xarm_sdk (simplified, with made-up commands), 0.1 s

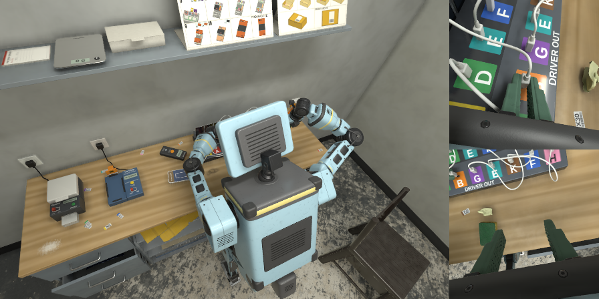R 432 -346 1104, 27 1 -96, 0 -100 -2, 56. L 621 -117 871, -1 -71 -70, -100 0 1, 10. Base. Camera -237 408 2036, 54 -30 -78, -41 -91 6
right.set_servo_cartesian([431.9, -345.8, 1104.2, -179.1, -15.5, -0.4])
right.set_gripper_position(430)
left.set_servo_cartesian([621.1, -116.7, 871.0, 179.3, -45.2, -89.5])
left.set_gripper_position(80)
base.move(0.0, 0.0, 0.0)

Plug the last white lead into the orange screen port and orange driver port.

left.set_servo_cartesian([621.6, -115.8, 865.0, 179.3, -45.0, -89.5])
left.set_gripper_position(0)
base.move(0.0, -0.1, 0.0)
